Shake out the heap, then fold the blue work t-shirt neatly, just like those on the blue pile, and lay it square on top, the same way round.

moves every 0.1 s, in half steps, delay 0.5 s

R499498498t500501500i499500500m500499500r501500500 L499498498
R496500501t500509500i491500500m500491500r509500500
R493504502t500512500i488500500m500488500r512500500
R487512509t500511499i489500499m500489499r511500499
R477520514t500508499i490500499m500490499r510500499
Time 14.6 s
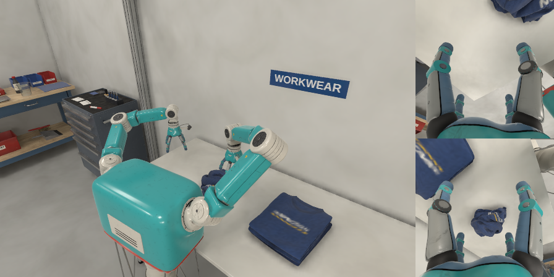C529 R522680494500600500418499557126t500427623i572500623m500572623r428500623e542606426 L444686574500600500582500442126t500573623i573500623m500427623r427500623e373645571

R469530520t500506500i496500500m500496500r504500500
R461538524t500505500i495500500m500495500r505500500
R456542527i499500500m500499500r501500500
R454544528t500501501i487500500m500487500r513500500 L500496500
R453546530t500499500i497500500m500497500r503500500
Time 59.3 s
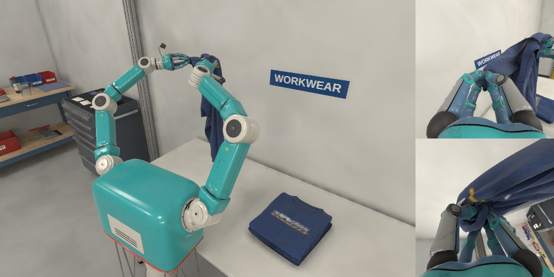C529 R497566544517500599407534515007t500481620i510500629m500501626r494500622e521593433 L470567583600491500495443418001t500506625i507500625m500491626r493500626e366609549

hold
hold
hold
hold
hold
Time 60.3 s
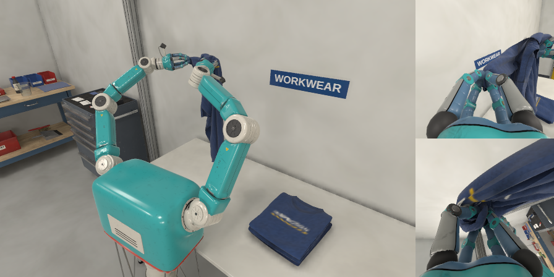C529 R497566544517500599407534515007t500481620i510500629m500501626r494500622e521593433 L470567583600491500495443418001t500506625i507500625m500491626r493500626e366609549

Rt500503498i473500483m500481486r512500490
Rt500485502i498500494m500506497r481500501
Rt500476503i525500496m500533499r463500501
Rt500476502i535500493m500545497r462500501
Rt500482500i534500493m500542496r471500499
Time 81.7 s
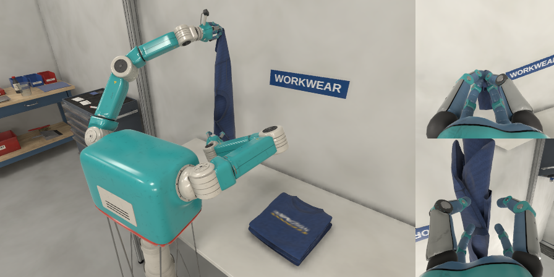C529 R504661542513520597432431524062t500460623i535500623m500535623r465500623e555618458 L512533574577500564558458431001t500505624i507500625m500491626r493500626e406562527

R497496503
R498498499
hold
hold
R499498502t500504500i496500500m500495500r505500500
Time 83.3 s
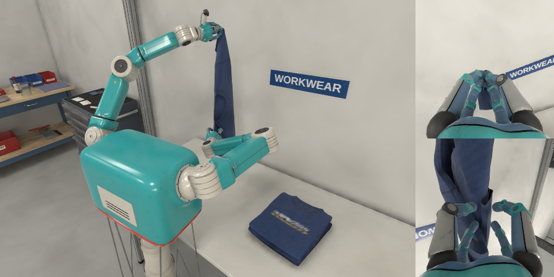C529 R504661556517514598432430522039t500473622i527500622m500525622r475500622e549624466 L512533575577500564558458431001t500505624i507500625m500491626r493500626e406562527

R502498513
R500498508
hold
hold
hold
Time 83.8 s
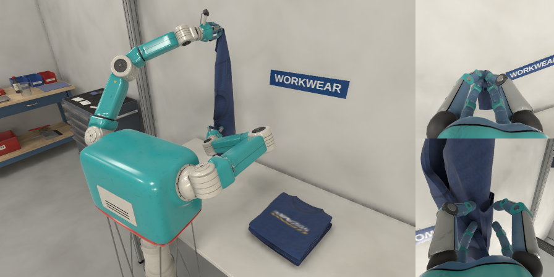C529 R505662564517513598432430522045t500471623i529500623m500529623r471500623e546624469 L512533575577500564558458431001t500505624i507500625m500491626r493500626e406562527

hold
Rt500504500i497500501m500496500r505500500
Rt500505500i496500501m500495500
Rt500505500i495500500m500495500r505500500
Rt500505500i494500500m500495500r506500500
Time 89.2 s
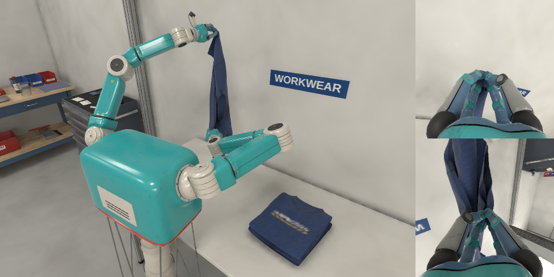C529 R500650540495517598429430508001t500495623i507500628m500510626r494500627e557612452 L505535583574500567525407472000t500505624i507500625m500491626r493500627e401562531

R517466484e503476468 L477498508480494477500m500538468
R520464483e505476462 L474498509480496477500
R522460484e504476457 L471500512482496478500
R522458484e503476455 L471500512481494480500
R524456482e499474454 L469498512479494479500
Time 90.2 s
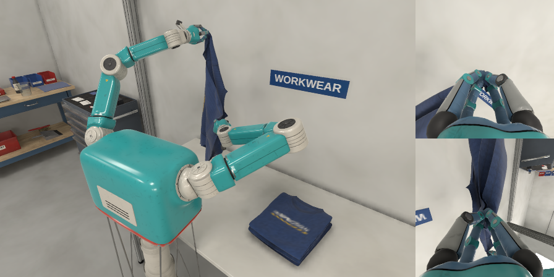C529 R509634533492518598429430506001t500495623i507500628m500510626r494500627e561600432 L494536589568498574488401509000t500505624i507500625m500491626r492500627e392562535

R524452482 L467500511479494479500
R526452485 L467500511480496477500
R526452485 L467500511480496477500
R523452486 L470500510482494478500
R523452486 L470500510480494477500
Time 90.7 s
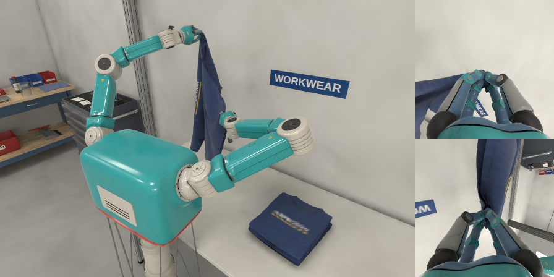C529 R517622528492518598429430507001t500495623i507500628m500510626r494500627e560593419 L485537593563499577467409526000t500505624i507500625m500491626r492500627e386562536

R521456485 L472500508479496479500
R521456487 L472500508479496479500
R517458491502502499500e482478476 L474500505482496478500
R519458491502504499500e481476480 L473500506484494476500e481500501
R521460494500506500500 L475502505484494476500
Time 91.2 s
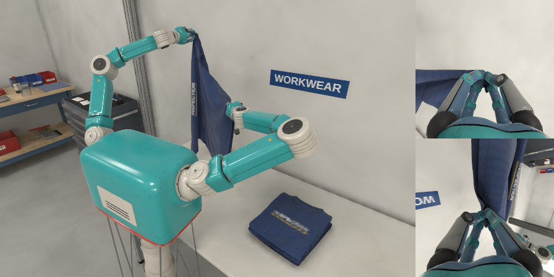C529 R524610525492518598429430507001t500495623i507500628m500510626r494500627e557588407 L477538596559501580448424539000t500505624i507500625m500491626r492500627e380563539

R522460496500506500500 L475502505484496476500
R521460498500506500500 L477502506484496478500
R523460501500506500500 L475502505484496478500
R525460501500506500500e485482495 L476502503484496476500
R524460503500506500500e489486501 L476502503484496476500
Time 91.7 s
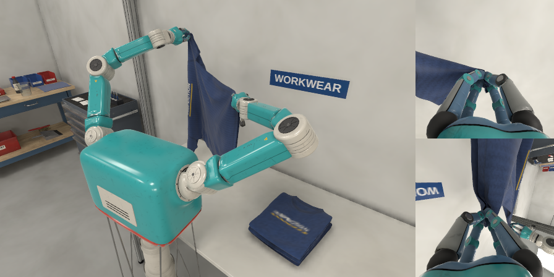C529 R530599522494517598429430508001t500495623i507500628m500510626r494500627e553583400 L470539599556503583432445548000t500504624i507500625m500491626r492500627e375564540

R525460506500506500500e489486503 L478502504484496478500
R525460508e488486505 L478504504484496478500
R527460508502506501500e492490506 L478504504484496476500
R527460508502506501500e498494508 L476502503484496476500
R527460508500506500500e505502512 L479502502484496476500
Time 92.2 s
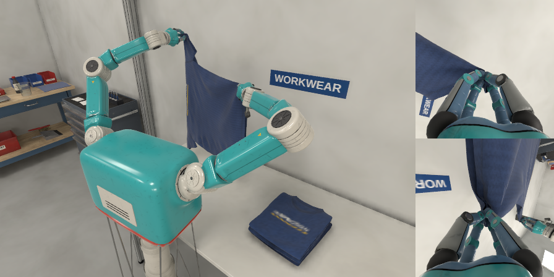C529 R537589522499518598429430512001t500495623i507500628m500510626r494500627e548577398 L464540600554504584421469552000t500504624i507500625m500491626r492500627e370565542

R529462509500506500500e509506513 L479502502484496478500
R526464510500506500500e510508516 L481504501484496478500
R520468508501504498500 L483502501487498481500
R517474507501504498500 L485502500490498484500
R511480503 L490500499493498489500
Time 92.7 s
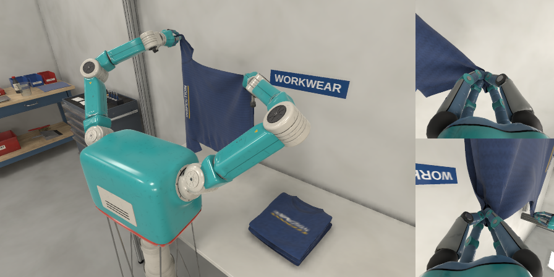C529 R544579525504517598430430515001t500495623i507500628m500510626r494500627e545573399 L458542601551506586415494552000t500504624i507500625m500491626r492500627e366567543

R506486502502502501500 L494498498495498494500r539500466
hold
R501496498
hold
hold
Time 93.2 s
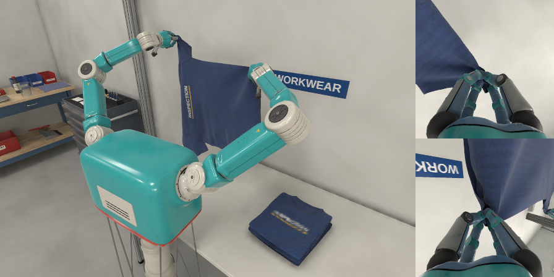C529 R550572528508518598430431518001t500495623i507500628m500510626r494500627e547575403 L454544602550508586414515549000t500504624i507500625m500491626r492500627e363569544

hold
hold
hold
hold
hold
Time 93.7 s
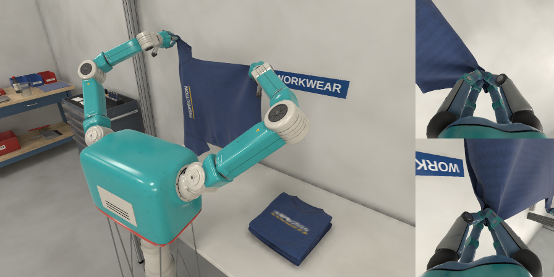C529 R551571528508517598431430518001t500495623i507500628m500510626r494500627e547574404 L453544602550509586414517548000t500504624i507500625m500491626r492500627e362569544

hold
hold
hold
hold
hold
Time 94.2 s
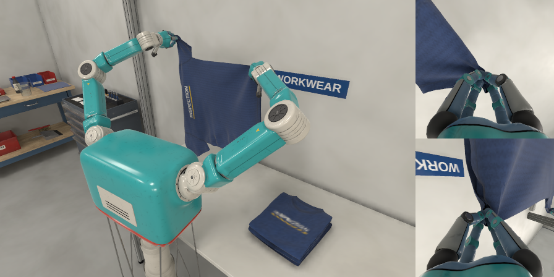C529 R551571528508517598431430518001t500495623i507500628m500510626r494500627e547574404 L453544602550509586414517548000t500504624i507500625m500491626r492500627e362569544

hold
hold
hold
hold
hold
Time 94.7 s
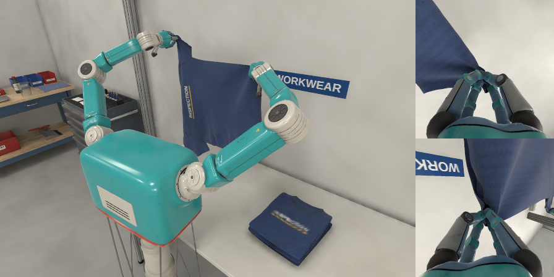C529 R551571528508517598431430518001t500495623i507500628m500510626r494500627e547574404 L453544602550509586414517548000t500504624i507500625m500491626r492500627e362569544

hold
hold
hold
hold
hold
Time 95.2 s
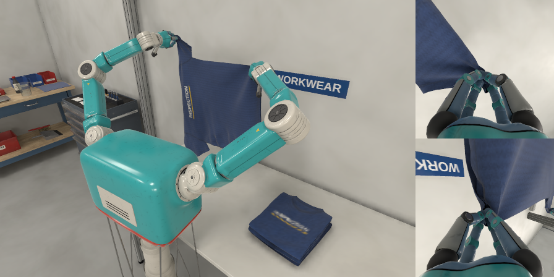C529 R551571528508517598431430518001t500495623i507500628m500510626r494500627e547574404 L453544602550509586414517548000t500504624i507500625m500491626r492500627e362569544

hold
hold
hold
hold
hold
hold
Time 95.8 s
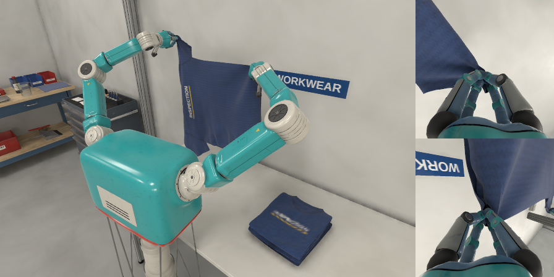C529 R551571528508517598431430518001t500495623i507500628m500510626r494500627e547574404 L453544602550509586414517548000t500504624i507500625m500491626r492500627e362569544

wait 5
R511542505 L498548506507502506500e481512507
R523586513 L500598513512502514500e468526517
R523598515e528534511 L501612517513502519500e472532523
R512560510500500500500e531536509 L501570511515504521500e483520514
R506512500501504496500e514518502 L500516500514506523500
R495444490502504494500e487482496 L493444489514504523500
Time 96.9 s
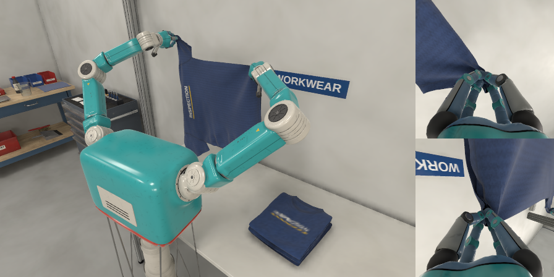C529 R551571528508517598431430518001t500495623i507500628m500510626r494500627e547574404 L453544602550509586414517548000t500504624i507500625m500491626r492500627e362569544

R488394484503504497500e482476497 L486394485511504518500
R488382484503504497500e489486501 L486382483511504518500
R495428490501502496500 L493426489513506521500
R502484501501502496500 L502482499514506523500
R510548516501504496500 L510548516515504521500
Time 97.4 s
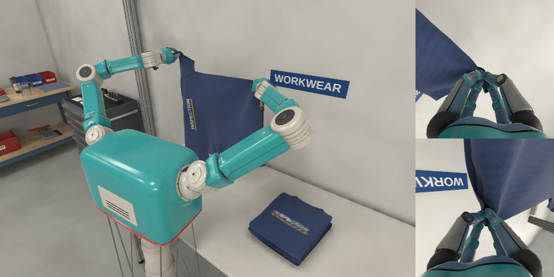C529 R556588531510517598430431519001t500495623i507500628m500510626r494500627e552580406 L454563605551507585415496552000t500504624i507500625m500491626r492500627e357574547

R515598526501504496500e529536515 L515600527513504519500
R519612527501502496500 L518612530513506519500r539500467
R514566517503502497500 L515568519515506521500
R501506502502504494500 L504508501516506524500
R489432486502504494500 L488432484518506524500e503474478
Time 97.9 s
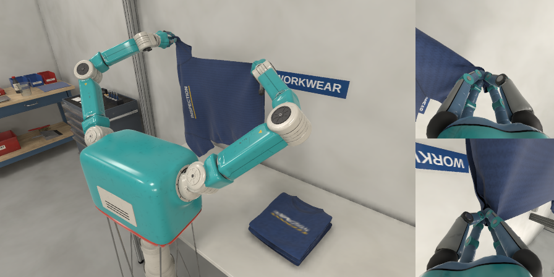C529 R554569529513515598428433520001t500495623i507500628m500510626r494500627e549576406 L453544603554507584420474554000t500504624i507500625m500491626r492500627e359568542

R484394478502504494500 L482392478518506524500e508464467
R488420484504504495500 L488420484518506524500e507476477
R497474495501504496500 L497474495516506524500
L503498505
L499498504503502503500
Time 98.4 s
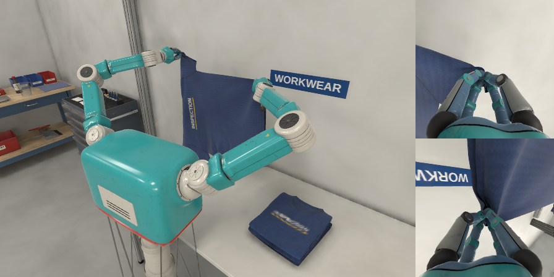C529 R558588534517513598426436522001t500495623i507500628m500510626r494500627e555584409 L456563608557507582430452553000t500504624i507500625m500491626r493500627e357574547

L497494497502500501500
hold
L499496496
R502498499
hold
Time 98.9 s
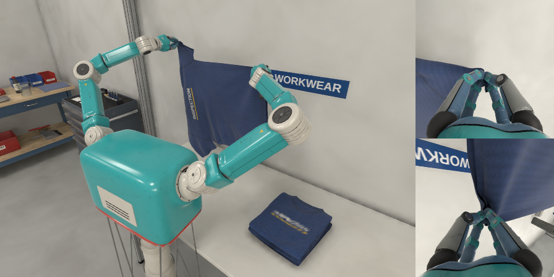C529 R556573532520512597425438523001t500495623i507500628m500510626r494500627e550578408 L454548606560507580444433548000t500504624i507500625m500491626r493500627e358569543

hold
L497498497
L498498499
hold
hold
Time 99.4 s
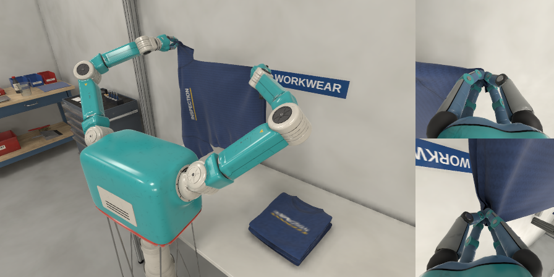C529 R556573532520512597425438523001t500495623i507500628m500510626r494500627e550578408 L454548606560507580444432548000t500504624i507500625m500491626r493500627e358569543

hold
hold
hold
hold
hold
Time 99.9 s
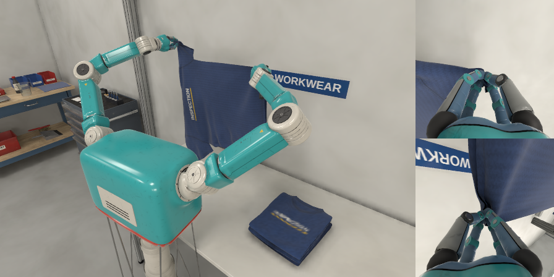C529 R556573532520512597425438523001t500495623i507500628m500510626r494500627e551578408 L454548606560507580444432548000t500504624i507500625m500491626r493500627e358569543

hold
hold
hold
hold
hold
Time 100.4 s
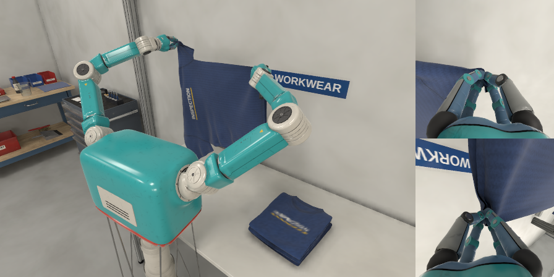C529 R556573532520512597425438523001t500495623i507500628m500510626r494500627e551578408 L454548606560507580444432548000t500504624i507500625m500491626r493500627e358569543

hold
hold
hold
hold
hold
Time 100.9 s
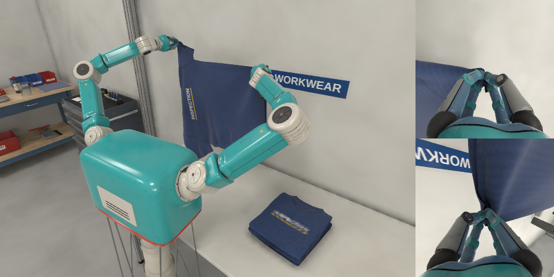C529 R556573532520512597425438523001t500495623i507500628m500510626r494500627e551578408 L454548606560507580444432548000t500504624i507500625m500491626r493500627e358569543

hold
hold
hold
hold
hold
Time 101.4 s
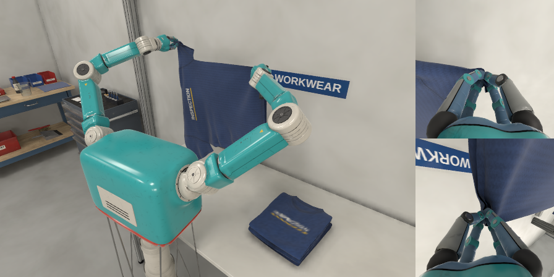C529 R556573532520512597425438523001t500495623i507500628m500510626r494500627e551578408 L454548606560507580444432548000t500504624i507500625m500491626r493500627e358569543

hold
hold
hold
hold
hold
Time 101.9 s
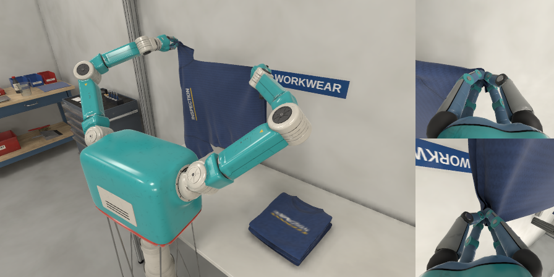C529 R556573532520512597425438523001t500495623i507500628m500510626r494500627e551578408 L454548606560507580444432548000t500504624i507500625m500491626r493500627e358569543

hold
hold
hold
hold
hold
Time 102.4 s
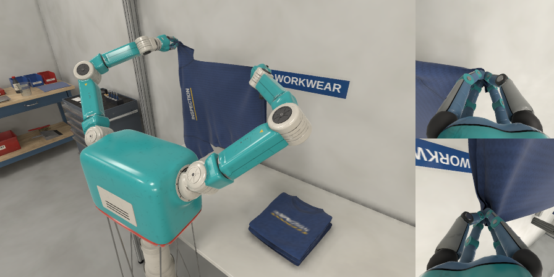C529 R556573532520512597425438523001t500495623i507500628m500510626r494500627e551578408 L454548606560507580444432548000t500504624i507500625m500491626r493500627e358569543

hold
R501498502501502498500 L501496502
R504498507 L504498507
R512500516501502498500 L510500516
R518502524501504496500 L516502524502502499500
R523504534502504494500 L523506534
R525506541500504494500 L528508540502504499500
R529508542500506492500 L530510540
R531512543500508492500 L528512540502502499500e536504513
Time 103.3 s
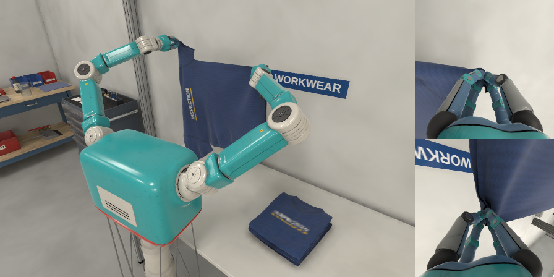C529 R557573533521511597424439524001t500495623i507500628m500510626r494500627e551578409 L455548607560507580444432548000t500504624i507500625m500491626r493500627e358569543

R531514543502508494500 L528512540502502499500
R530514540502506494500 L528512540502504499500
R528514540502506492500 L528516540
R527514542500506492500 L526516539502502499500
R528516540500506492500e497512545 L524516537502502499500
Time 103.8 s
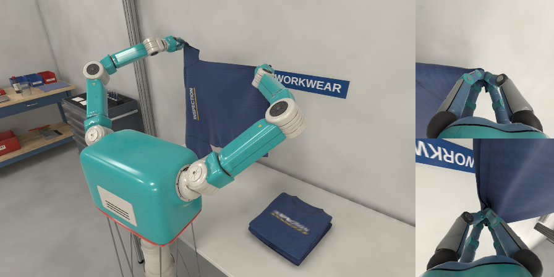C529 R564576544526510596422444527001t500495623i507500628m500510626r494500627e551578419 L462551617562505578445432548000t500504624i507500625m500491626r493500626e366571547

R526518537500508492500 L525518535502504499500
R525524535500508492500 L525522535501504496500
R526526537500508492500 L524524537501504496500
R526526537500508494500 L525526535503504497500
R524526532500506494500 L522526532
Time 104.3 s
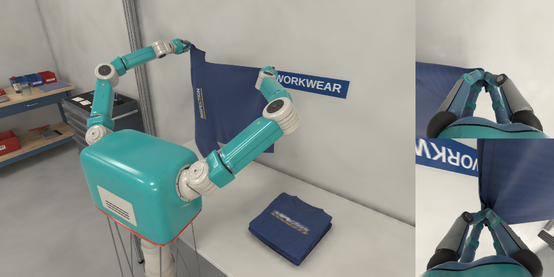C529 R572581556533507594420449532001t500495623i507500628m500510626r493500627e552582431 L471556629564503577445432549000t500504624i507500625m500491626r493500626e376574551

R517524526500506494500 L517524526501502498500
R515520519502506494500 L513518519501502498500
R509512513501504496500 L509510511502502499500
R505506506 L504504507
R500500500501500498500
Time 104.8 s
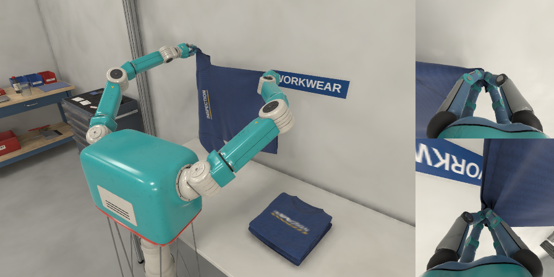C529 R580589566539505592419455537001t500495623i507500628m500510626r493500627e551588444 L478564639567501574446433550000t500504624i507500625m500491626r493500626e386581556

R499496498
hold
hold
hold
hold
